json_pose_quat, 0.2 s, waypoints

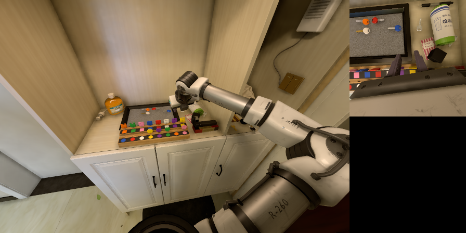R 751 -148 110, 54 -1 -84, 9 -99 8, 34. Base. Head -12 38. Camera 254 -18 458, 77 -17 -61, -21 -98 0
{"arm": {"position": [0.751, -0.148, 0.110], "rotation": [0.024, 0.958, 0.056, 0.281], "gripper": 0.034}, "base": [0.000, 0.000, 0.000], "head": [-0.212, 0.662]}

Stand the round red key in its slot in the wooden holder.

{"arm": {"position": [0.769, -0.135, 0.104], "rotation": [0.040, 0.962, 0.129, 0.237]}, "head": [-0.213, 0.662]}
